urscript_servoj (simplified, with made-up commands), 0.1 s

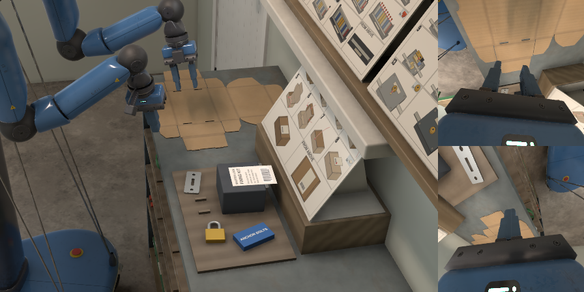R joints -26 -1 121 2 -105 -62, 417 -43 128, 21 14 -97, -98 3 -21, 0. L joints 0 3 118 12 -106 -84, 477 172 137, 23 -21 -95, 97 5 22, 40. Torso joints 769. Base. Camera 668 -1493 1124, -4 81 -59, 100 8 3
right: servoj([-0.4564, -0.0218, 2.1080, 0.0305, -1.8367, -1.0826])
right: rq_move(255)
left: servoj([0.0055, 0.0453, 2.0513, 0.2176, -1.8571, -1.4665])
left: rq_move(147)
set_torso([0.769])
set_base([0.000, 0.000, 0.0000])

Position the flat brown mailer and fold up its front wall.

right: servoj([-0.4576, -0.0211, 2.1060, 0.0298, -1.8359, -1.0816])
left: servoj([0.0072, 0.0446, 2.0500, 0.2183, -1.8550, -1.4681])
set_base([0.000, 0.001, 0.0024])
